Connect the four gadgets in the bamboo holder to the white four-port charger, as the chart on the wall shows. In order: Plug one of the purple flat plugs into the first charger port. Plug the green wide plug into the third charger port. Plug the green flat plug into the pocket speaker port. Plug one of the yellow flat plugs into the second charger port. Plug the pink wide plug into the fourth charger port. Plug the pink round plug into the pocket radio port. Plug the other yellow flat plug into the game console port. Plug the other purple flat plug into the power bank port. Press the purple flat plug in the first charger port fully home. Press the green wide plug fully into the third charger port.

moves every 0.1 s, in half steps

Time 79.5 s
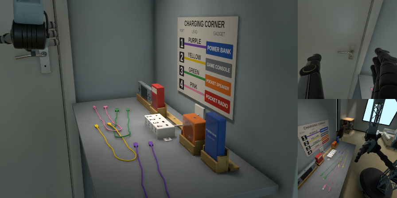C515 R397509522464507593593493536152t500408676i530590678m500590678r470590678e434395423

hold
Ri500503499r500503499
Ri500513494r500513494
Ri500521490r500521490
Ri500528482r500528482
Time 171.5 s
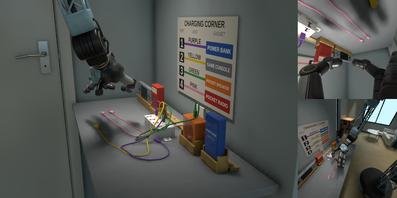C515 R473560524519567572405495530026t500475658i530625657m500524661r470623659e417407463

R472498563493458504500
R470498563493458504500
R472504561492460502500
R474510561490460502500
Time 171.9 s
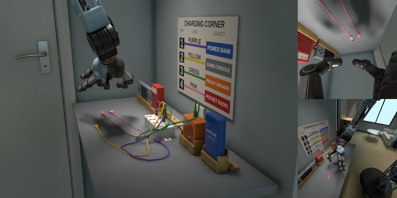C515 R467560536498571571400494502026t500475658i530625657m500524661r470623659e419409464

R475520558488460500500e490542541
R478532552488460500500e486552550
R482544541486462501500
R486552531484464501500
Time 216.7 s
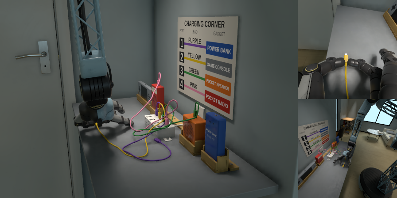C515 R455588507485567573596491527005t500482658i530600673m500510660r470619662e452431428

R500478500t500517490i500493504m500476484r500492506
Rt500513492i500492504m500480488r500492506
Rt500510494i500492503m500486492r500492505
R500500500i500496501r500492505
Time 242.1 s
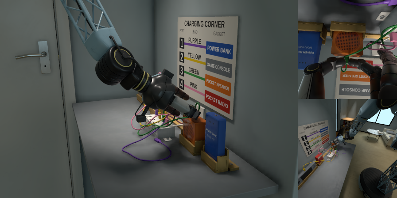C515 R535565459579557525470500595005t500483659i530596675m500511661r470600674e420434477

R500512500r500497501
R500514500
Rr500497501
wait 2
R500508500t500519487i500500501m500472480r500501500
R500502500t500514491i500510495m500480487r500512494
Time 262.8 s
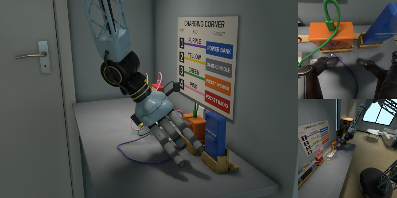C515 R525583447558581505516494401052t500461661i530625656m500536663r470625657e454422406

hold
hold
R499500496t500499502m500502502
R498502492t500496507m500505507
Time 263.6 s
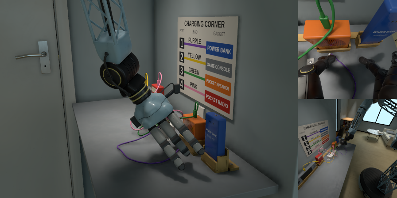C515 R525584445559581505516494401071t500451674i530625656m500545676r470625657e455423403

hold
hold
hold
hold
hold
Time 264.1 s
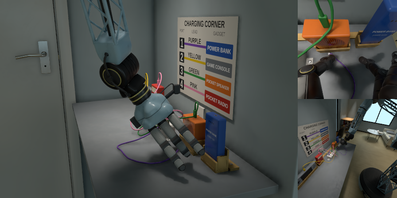C515 R525584445559581505517494402070t500452674i530625656m500545676r470625657e455423403

R507506503
R511514506
R509516506
R504512501
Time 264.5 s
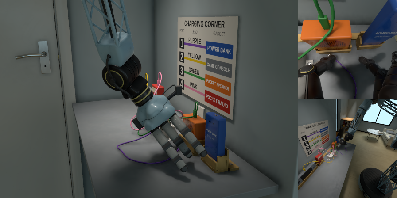C515 R526585446559581506517495402069t500453674i530625656m500545676r470625657e456425403

R502514498t500499501
R502514498
Rt500498501
hold
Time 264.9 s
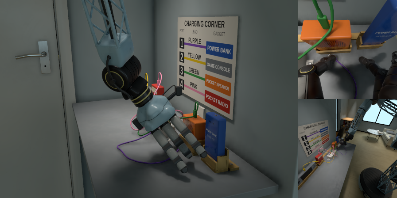C515 R526585446559581507517496402068t500454674i530625656m500545676r470625657e456426401

hold
R502510498t500497502
R499506496
R496506489496504499500
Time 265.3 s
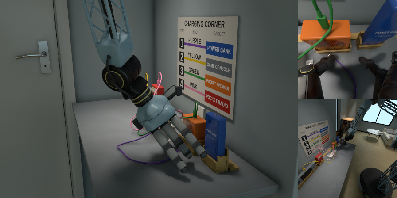C515 R526585446559581507517496402069t500453675i530625656m500545676r470625657e456425401

R489506478496506499500t500497501
R480506463496506499500
R476508452496506501500
R475508448496508501500
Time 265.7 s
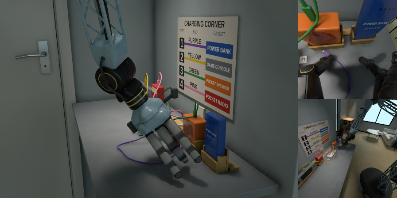C515 R523586438559580504512496401072t500450675i530625656m500545676r470625657e456425398

R479504449496508501500t500502499
R477500450498508500500t500502499
R481498447498508500500t500502499
R483500446498510500500
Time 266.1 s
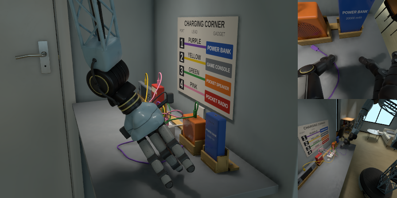C515 R519586428559581500507495400070t500452674i530625656m500545676r470625657e456423392

R484500450500508500500
R483500448500508500500
R487500448500508500500
R489500455500508500500
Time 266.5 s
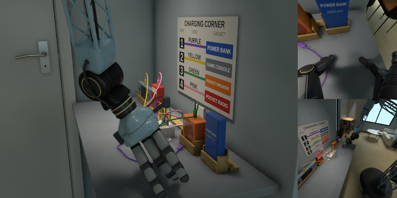C515 R515586418559581496501495400070t500452674i530625656m500545676r470625657e455422386

R491498467500506500500
R494492481
R496484493t500502497m500498497
R498478502t500505492m500495492
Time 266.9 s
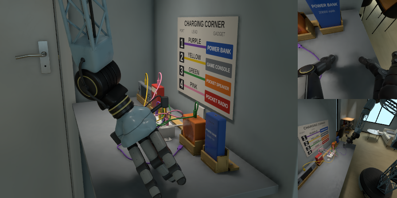C515 R514584415559581495499495400067t500453673i530625656m500544675r470625657e455421383

R499472506t500509487m500492487
R498472511t500510486m500490487
R499474515t500510490m500490491
R498480519t500507494m500490496
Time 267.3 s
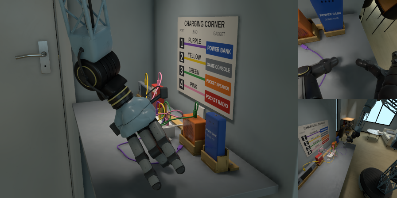C515 R514579417559581495499495400044t500465659i530625656m500532661r470625657e452416385

R500482520m500490499
R498486519t500503500m500494500
R497492517t500503501m500495500
R498496511t500505502m500496500
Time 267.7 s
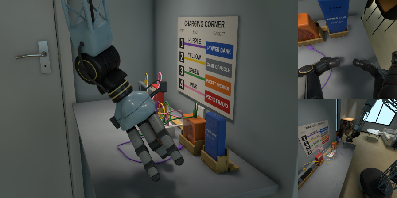C515 R514576421559581495499495400032t500469657i530625656m500524660r470625657e451413388

R499496506t500506501
hold
Rt500504500
Rt500500499i500499501m500497499r500499501
Rt500503498i500496504m500493497r500495505
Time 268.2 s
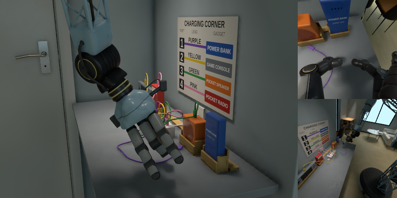C515 R514576421559581495499495400023t500475658i530625656m500521660r470625657e451413389

Rt500501500i500500501m500501500r500500501
R502504508t500497501m500507501
R504508522500496500500t500494501m500511502r500502498
R508514539498488502500
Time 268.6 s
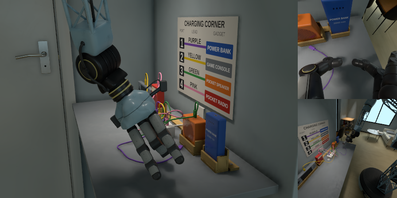C515 R514577423559581496500495400027t500473658i530623658m500524660r470623658e451414390

R512518551499478504500i500502498m500504500
R516522558497470507500r500503497
R519524563500466508500
R523524573500470508500
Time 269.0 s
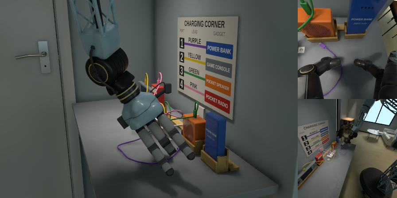C515 R517581434555583505519493402035t500470658i530623659m500528660r470622659e453417395

R527526580501478506500
R527524582500486502500
R529520572
R527514554
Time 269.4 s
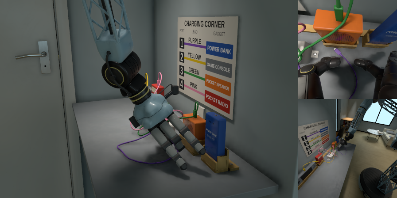C515 R522586450552584511530494405035t500469658i530623659m500528660r470622659e454423406

R525508542
R517504525
R507502513
hold
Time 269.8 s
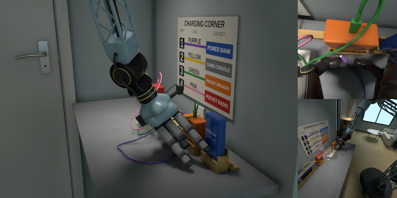C515 R526587456553584511530494405035t500469658i530623659m500528660r470622659e454425412

hold
R500506502
R501514506500502502500
R501520506
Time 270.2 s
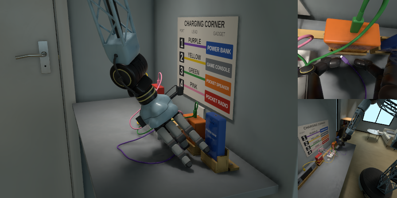C515 R526589456552585511529494405035t500469658i530623659m500528660r470622659e455426413

R501520504
R500516498
R500512498r500502498
Rr500502498
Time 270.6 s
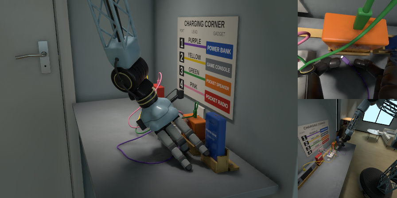C515 R526591457552585510529494404035t500470658i530623659m500528660r470624658e455429414

Rt500502500i500502498m500498500r500501499
Rt500505501m500495500
hold
Rm500495500
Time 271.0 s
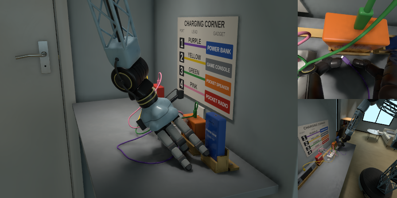C515 R526591457552585510529494405028t500473658i530622659m500524660r470624657e455429414

Rt500503500m500495500
Rt500503500m500495500
Rt500503500m500495500
Rt500503500m500495500
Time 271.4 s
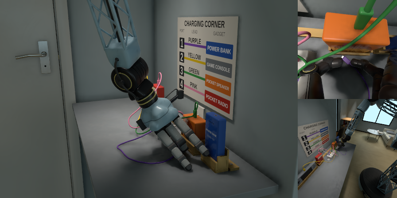C515 R526591457552585510529493405020t500475658i530622659m500519660r470624657e455429414

Rt500504500m500495500
Rt500501500m500498499
Rt500503499i500499500m500494497r500498502
Ri500495504r500493506
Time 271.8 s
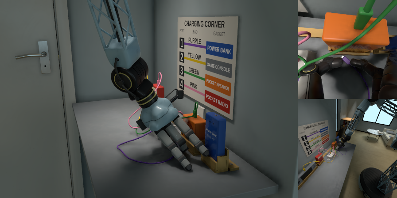C515 R526591457552585510529493405019t500475658i530621660m500517660r470624658e455429414

Ri500493506r500491508
Ri500493506r500490508
Ri500493505m500494498
Ri500493505r500491507
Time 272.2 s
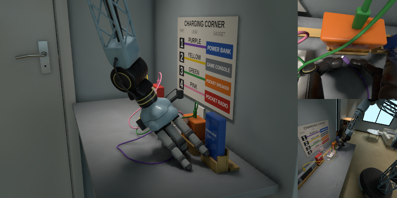C515 R526591456553585508528492404018t500475658i530617664m500517660r470619662e455428416

hold
Rt500504498i500492506r500492506
R499510504
R496508501
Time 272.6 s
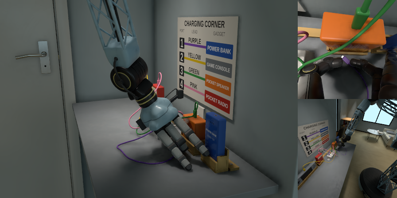C515 R526591456553584507528491404018t500475658i530615665m500517660r470617663e454428417

R491506498i500495504m500494497
R487506495
R480508490
R475508487
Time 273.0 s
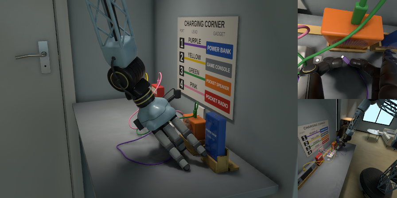C515 R524590454553585508530490405018t500475658i530610669m500517660r470614666e454427415

R476508482
R478508482
R483510487
R488510492
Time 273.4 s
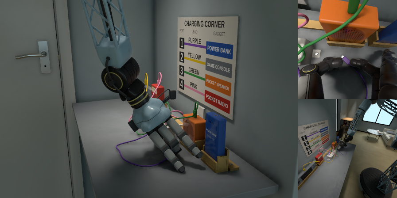C515 R521590452553585508530490405018t500475658i530609669m500517660r470613667e455426411

hold
R495510497
hold
hold
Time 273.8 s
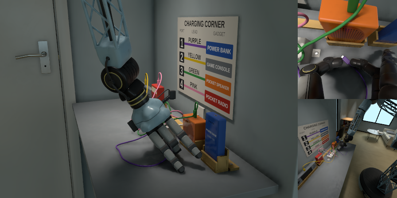C515 R521590452553585508530490405018t500475658i530609669m500517660r470613667e455426411

hold
hold
R496494493509504502500
R495478485509508502500t500506498m500492496r500497502
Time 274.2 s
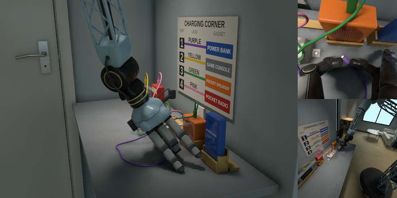C515 R520589451552585508529491405018t500475658i530609669m500517660r470610669e454425411

R492466471507516503500i500499500m500491496r500497502
R491464455501526506500m500492496
R488474441497532507500t500505498m500494498
R484488434497534507500t500504499i500502498m500496499r500503498
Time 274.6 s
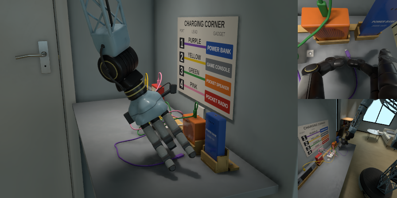C515 R518583442550586499512492401004t500481656i530603673m500509657r470605672e451418411

R485498426495534505500t500499501i500521484m500503503r500520485
R486502431495532505500t500502501m500500503
R490502461t500504501m500499503e490494529
R497500486496508503500t500505501e492496522
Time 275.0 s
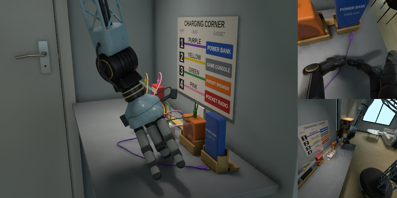C515 R515584431547588490496491401001t500483657i530621661m500508660r470622660e450415413

Rt500505500e495498515
Rt500505500
R498502500t500505500
hold
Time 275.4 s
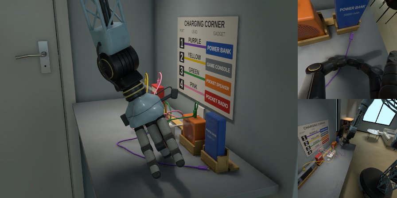C515 R516584430546588489495490401000t500488658i530622660m500508661r470623659e449415415

Rt500501499m500497498
Rt500501499i500499500m500495498r500499501
R505500497502498500500t500500499i500501499m500497498
R514500491504494497500t500495499i500503498m500504499r500500499
R521500485505488495500t500489502i500503497m500513500r500502498
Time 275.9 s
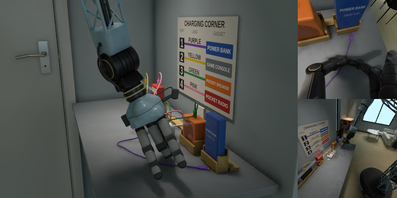C515 R517584430547588490497490401000t500487658i530620662m500508660r470622660e450416413

R521500481504482491500t500487500i500505496m500516500r500503497
R523500483505480487500i500503497r500503497
R533502481506482480500r500505496
R549506480505492476500
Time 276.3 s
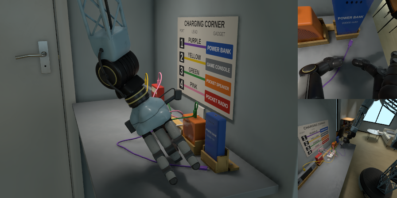C515 R522584427555584498508493401024t500475658i530624658m500523660r470620661e454419398

R563508481503504477500r500503497
R567508490502508481500r500504496
R559508498502506489500
R539506502r500503497
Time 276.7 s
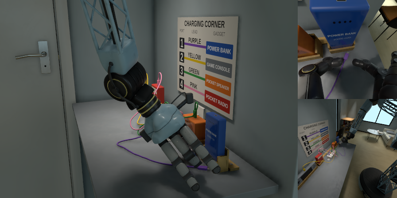C515 R534585424564577498504494400027t500474658i530624657m500524660r470621661e457427392

hold
R504500501
Rr500503497
hold
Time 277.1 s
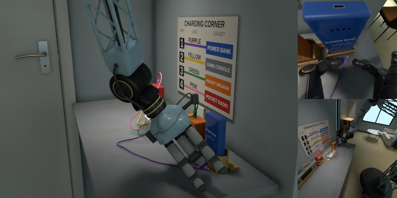C515 R537585424565576498504494400027t500474658i530624657m500524660r470619662e458428392

Rr500503497
Rr500503497
Rr500503497
R500512502500502500500r500503497
R501524504500504500500
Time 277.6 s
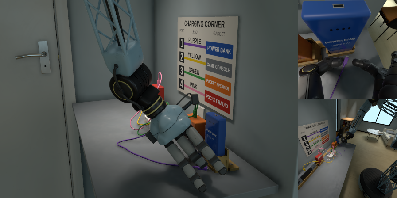C515 R537586424565576498504494400027t500474658i530624657m500524660r470616664e458429393

R501530504r500505496
R500524500
R500520498r500505495
R500518498r500504497
